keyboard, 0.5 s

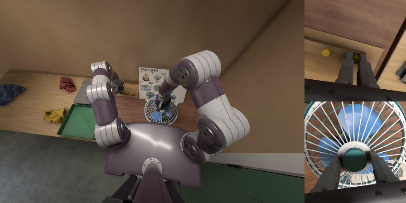R 70 681 302, -1 100 -1, -98 0 22, 60. L -299 840 526, 1 100 -1, -100 1 2, 13. Base. Camera 873, 0 89 45, 100 0 0

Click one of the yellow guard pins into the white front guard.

R> d32 r30 s3 q1 L> d4 r32 s3 q1 x13
